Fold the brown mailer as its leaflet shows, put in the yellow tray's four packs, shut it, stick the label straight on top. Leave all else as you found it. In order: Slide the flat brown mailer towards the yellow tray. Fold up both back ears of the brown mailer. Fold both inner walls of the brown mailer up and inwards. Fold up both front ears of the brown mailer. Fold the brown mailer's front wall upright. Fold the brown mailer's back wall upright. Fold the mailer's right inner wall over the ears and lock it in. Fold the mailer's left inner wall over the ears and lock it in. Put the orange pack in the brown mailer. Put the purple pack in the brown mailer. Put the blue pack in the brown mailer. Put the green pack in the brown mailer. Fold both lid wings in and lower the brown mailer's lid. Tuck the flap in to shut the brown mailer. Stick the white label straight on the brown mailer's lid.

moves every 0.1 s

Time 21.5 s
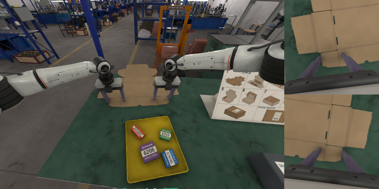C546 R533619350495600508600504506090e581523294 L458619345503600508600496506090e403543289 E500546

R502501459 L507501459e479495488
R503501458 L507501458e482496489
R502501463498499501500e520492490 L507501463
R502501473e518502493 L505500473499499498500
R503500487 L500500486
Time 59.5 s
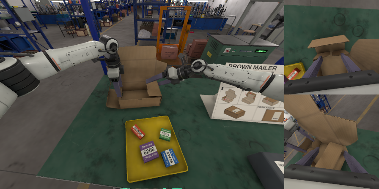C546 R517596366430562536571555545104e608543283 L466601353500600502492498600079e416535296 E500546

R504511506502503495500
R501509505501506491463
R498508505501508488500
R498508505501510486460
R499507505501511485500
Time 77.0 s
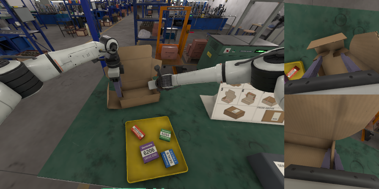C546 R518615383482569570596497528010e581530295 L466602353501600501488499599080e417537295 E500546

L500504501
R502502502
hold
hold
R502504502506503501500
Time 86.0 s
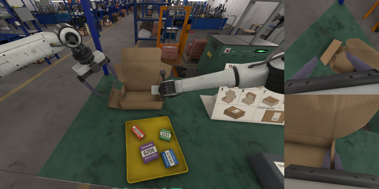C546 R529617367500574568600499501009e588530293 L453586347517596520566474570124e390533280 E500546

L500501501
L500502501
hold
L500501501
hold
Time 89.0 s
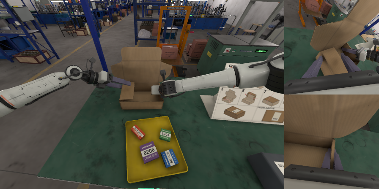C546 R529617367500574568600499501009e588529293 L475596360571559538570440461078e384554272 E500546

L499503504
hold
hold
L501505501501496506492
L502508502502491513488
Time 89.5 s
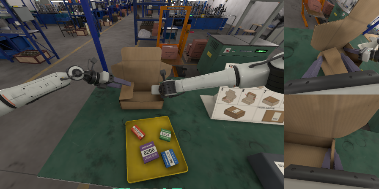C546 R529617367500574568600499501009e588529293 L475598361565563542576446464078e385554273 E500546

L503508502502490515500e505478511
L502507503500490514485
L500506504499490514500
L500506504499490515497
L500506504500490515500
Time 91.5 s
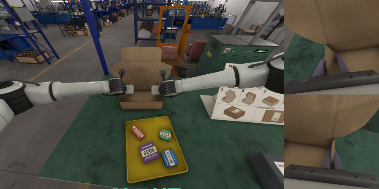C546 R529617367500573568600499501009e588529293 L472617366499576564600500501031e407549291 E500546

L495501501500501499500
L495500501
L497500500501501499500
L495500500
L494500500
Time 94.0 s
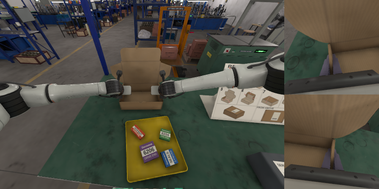C546 R529617368499573568600500501009e587530294 L469618367499576565600500501009e404550290 E500546

hold
L493526496498499502500
L492524497501499502500
L492522499503499502500
L492521500505499502500
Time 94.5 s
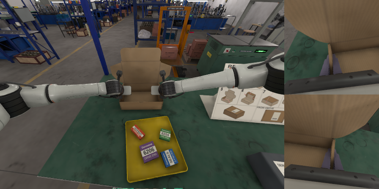C546 R529617368499573568600500501009e587530294 L469618366499576566600500501009e404550290 E500546

L492521501506500502500
L492521501507500502500
L492521502
L492522502507500502500
hold
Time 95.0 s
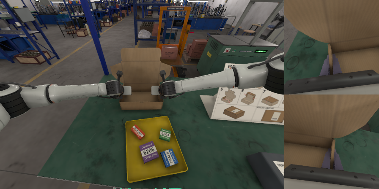C546 R529617368499573568600500501009e587530294 L469618366499575566600500501009e404550290 E500546

hold
L491523502
L491524502
hold
hold
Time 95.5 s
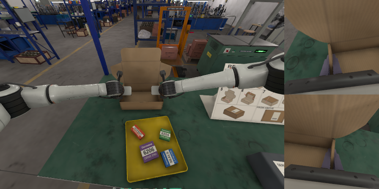C546 R529617368499573568600500501009e587530294 L469618366499575566600500501009e404551290 E500546

L490523502507499502510
L490522503
L490521503
hold
L492521504
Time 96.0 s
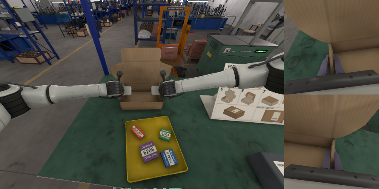C546 R529617368500573568600499501009e588530294 L469618366498574567600500502019e404551290 E500546

L493520504506501501491
hold
hold
hold
hold
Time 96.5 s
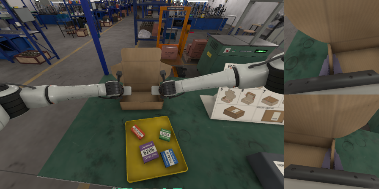C546 R529617368500573568600499501009e588530294 L470618366500574567600499500011e403551289 E500546

hold
hold
hold
L488521504507499503500
L488522504508499503497
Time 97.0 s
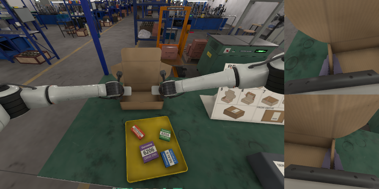C546 R529617368500573568600499501009e588530294 L470618366500574567600499500011e403551289 E500546

L488523505508499503508
hold
L488524504508497500500
L489526502508497501508
L489528500507496500508
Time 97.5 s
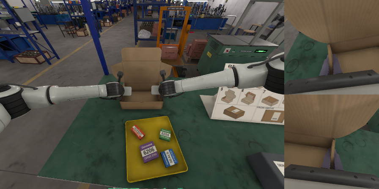C546 R529617368500573568600499500009e587530294 L470617368500572570600502498010e404551289 E500546

L489530500
hold
hold
hold
hold
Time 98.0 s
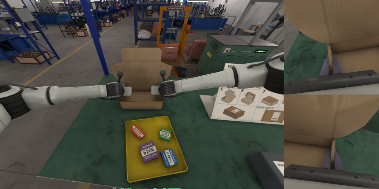C546 R529617368501573568600499500009e587530294 L470617368500571570600502498010e404552289 E500546

hold
hold
R499504501499500499508 L488531499
R501504501501500499500
R502505500503499499500
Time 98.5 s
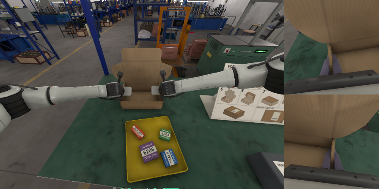C546 R530617368501573568600499500009e587530294 L470617368500571570600502498010e404552289 E500546

R502506500504499499500
R503508500506499499500
R503510500506500499508
R504513500
R504516500505499499500
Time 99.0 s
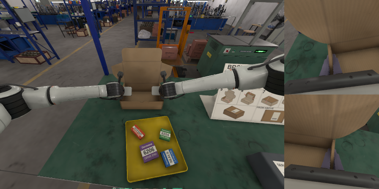C546 R530617368500571570600500499009e588531294 L470617369501571570600502497010e404552290 E500546

R504519500
R504522499
R504524499
R504525499
R504526499
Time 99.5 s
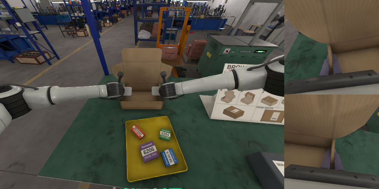C546 R530617369500571571600500499010e588532295 L470618369500571570600502497010e404552290 E500546

hold
R504526499
hold
hold
hold
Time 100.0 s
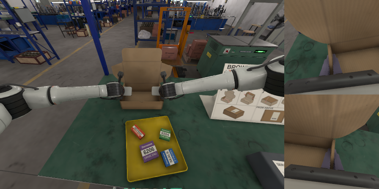C546 R530617369500571571600500499009e588532295 L470617369500571570600502497010e404552290 E500546

R504526499504499498509
R504525500
R504524501506499499500
R504524502507499500500
R504524502507500500500
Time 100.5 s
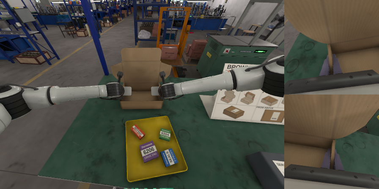C546 R529616370500569572600498502010e588532295 L469617369499571570600502499010e404552290 E500546

R506527498
R507530497506502501500
R507532497
R508536495
R509538493
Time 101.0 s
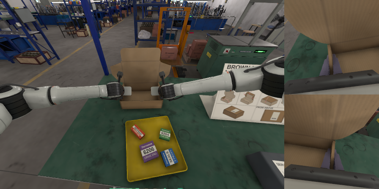C546 R528616372499566575600497504010e588533295 L469617369498571570600502501010e404552290 E500546

R509540493
hold
R510541491
hold
hold
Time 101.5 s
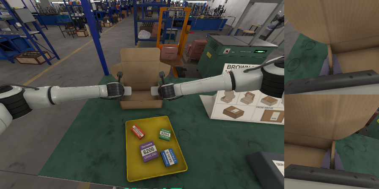C546 R528615372498566575600497505010e587533295 L468617369498571570600502501010e404552290 E500546

R499505504499500500500 L499505504499500500500
hold
hold
hold
hold
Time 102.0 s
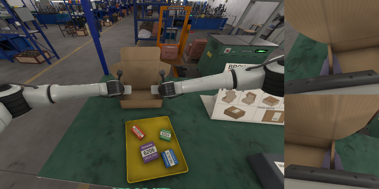C546 R528615371499569573600498504010e588532294 L469617368498573568600501502010e405551289 E500546

R500501501500500500500 L500501501500500500500
hold
hold
hold
R500500500500500500500 L500500500500500500500
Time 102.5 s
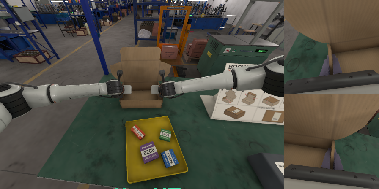C546 R528615371499569572600498503010e588532293 L469618368498574568600501502009e405551289 E500546

hold
hold
hold
R500500501500500500525 L500501501500500500525
hold
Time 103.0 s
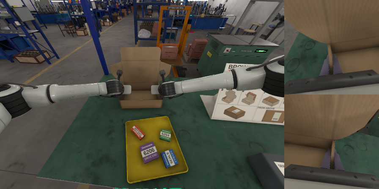C546 R528616371499569572600499503010e588532293 L469617368498574567600501501009e405551289 E500546

hold
hold
hold
hold
L500501499
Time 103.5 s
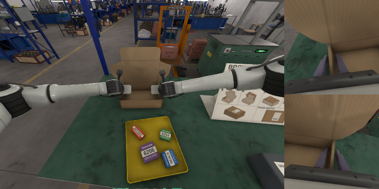C546 R528615371499569572600499503035e588532293 L469617368498574567600501502034e405551289 E500546

R500500498500499499500 L500498498503500500500
R499499494497499500500 L499493496503499500500
R500489492492500500500 L498483493498499500500
R501474491488500500500 L499470491491499499500
R501463488485500500500 L500463488486500499500
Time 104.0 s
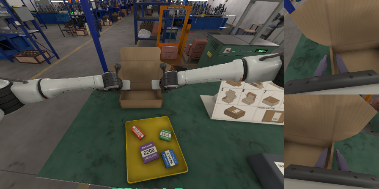C546 R529608367498578562600499504035e589525292 L468607364498578562600500503034e403547289 E500546

R501459485483500499540 L501459485483500500518
R506467487486495498540 L507463479487496499500
R515480491491488498540 L515470472494490499500e513481508
R523487494493485498540e514496493 L518483464497487500500e516487508
R524488495494484497523e521496487 L519495457498486500500e517494507
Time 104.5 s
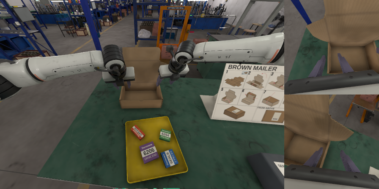C546 R536593361493590544598497522075e596515287 L474592349492587548598500517052e407535292 E500546

R524488495495484497500 L518502454498486499500
R524488495494484497500 L519502454498486499500
R524488497494484497500e509501495 L519504453498487500500e526498509
R523487499494484497500e510501493 L518504453498487500500e528485507
R522485499495484497500 L518503453498486500500e532473506
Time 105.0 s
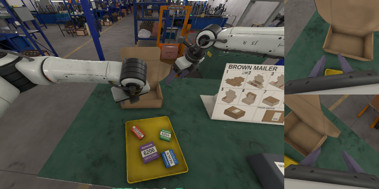C546 R549586359486594531586496551092e605515281 L484593323481589542591499542052e420532296 E500546

R523485500495484497500 L519504452498486499500e535469504
R523484502494484497500 L518509453498486499500e537475502
R521484503494484496500 L517515455497486499500e540482500
R520485503495484496500 L515525460497486499500e536497501
R521483504495484497500 L513531465498487499500e532512502
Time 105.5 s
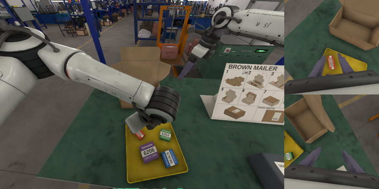C546 R561576361484597516566498575092e604515281 L493601298472590534576500564052e441521297 E500546

R514489503496489498500 L509525476498491499500
R506497501 L503510490
R501500500500499499500
L500500500
L500501501500500500503
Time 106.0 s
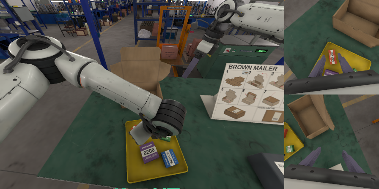C546 R564574361485598512560500580092e601515283 L495606294471591531573500569052e446525298 E500546

L499507502499499500500
L498516504498499499500
L498521504
L500522502500500499497
R500500500 L501518500500500499497
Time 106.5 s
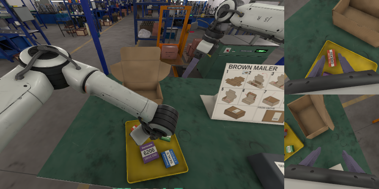C546 R564574361485598512561499580092e601515283 L494615295472591529572500569055e446530298 E500546

L500513499
L500508500
hold
L500500500
hold
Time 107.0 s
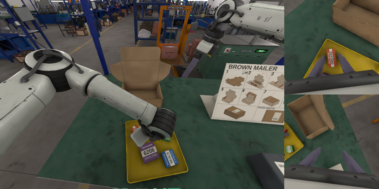C546 R564574361485598512561499580092e601515283 L494618295472591529572500569054e446532298 E500546

hold
L500500500500500500497
hold
hold
hold
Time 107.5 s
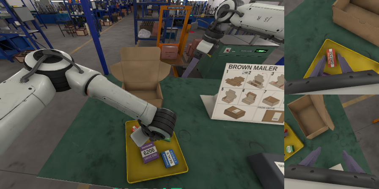C546 R564574361485598512561500580092e601515283 L494618295472592529572500569049e446532298 E500546

L500500500500500500497
hold
L500500500500500500497
hold
L500500500500500500497
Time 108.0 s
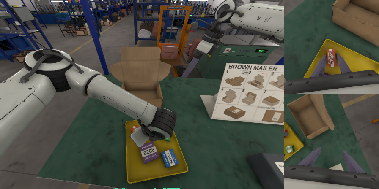C546 R564574361485598512561500580092e601515283 L494618295472592529572500569040e446532298 E500546

hold
L500500500500500500497
hold
L500500500500500500497
hold
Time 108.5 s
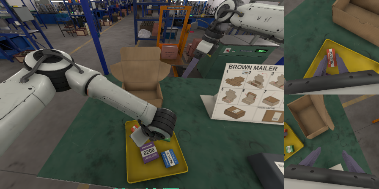C546 R564574361485598512561500580092e601515283 L495618295472592529572500569034e446532298 E500546

L500500500500500500497
hold
L500500500500500500497
hold
L500498500500500500497
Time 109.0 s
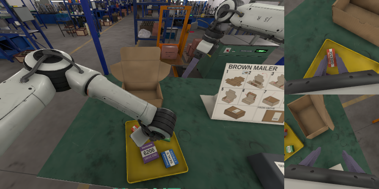C546 R564574361485598512561500580092e601515283 L495618295472592529572500569032e446532298 E500546

L500492500
L500484500
L500474500500500500497
L500472500
L500483500
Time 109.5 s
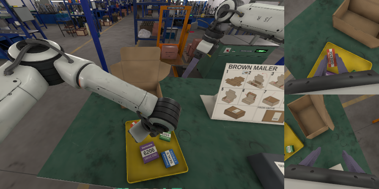C546 R564574361485598512561500580092e601515283 L494608295472592529572500569032e444526298 E500546

hold
hold
L496482512500506501500
L492465525500512500500
L491465535500513500500
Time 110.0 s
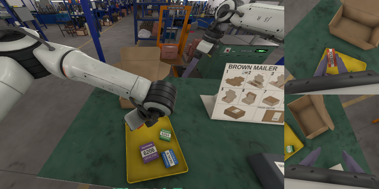C546 R564574361485598512561500580092e601515283 L492597302476592532580500560032e438521297 E500546

L492474541500513500500
L493485547500514500500
L494493550501514500500
L494497551501514500500e483499497
L495497551501514500500
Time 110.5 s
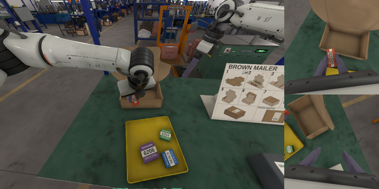C546 R564574361485598512561499580092e601515283 L489591329484592537593501538032e426518295 E500546

L495497552501514500500
L495498551500514500500
L495499551501514500500
L496503549501514500500
L498516543501514500500
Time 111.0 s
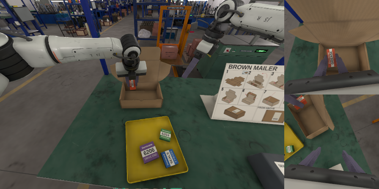C546 R564574361485598512561499580092e601515283 L486591357494592539599501512032e423522296 E500546

L500529534501513499500
L500539518501508499500
L501543505
L502541499
L501534499
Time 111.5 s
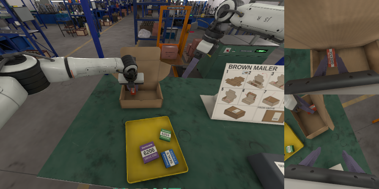C546 R564574361485598512561499580092e601515283 L486612364499591540600500502032e424534297 E500546

L500524500
L501515500
L501508499
L500503499500500500512
hold
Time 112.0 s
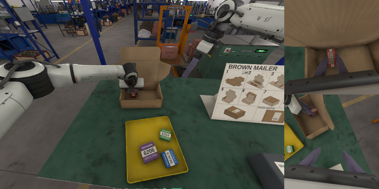C546 R564574361485598512561500580092e601515283 L486618364499591540600500503032e425538297 E500546

L500500500
hold
hold
hold
hold
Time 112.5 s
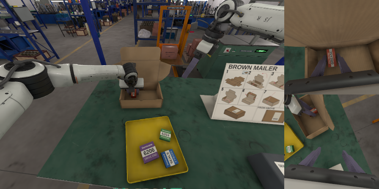C546 R564574361485598512561500580092e601515283 L486618364499591540600500503044e425538297 E500546

hold
hold
hold
L500500499
hold
